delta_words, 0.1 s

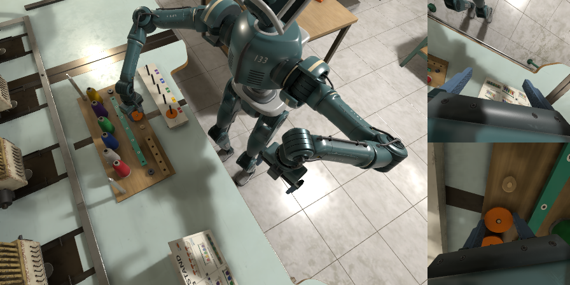R -367 1039 686, -1 100 0, -54 0 -84, 58. L 201 683 240, 0 100 0, 68 0 -74, 110. Base. Camera 1068, 2 89 46, 100 -3 0

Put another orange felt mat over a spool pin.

R up 9 close 2 B500500500
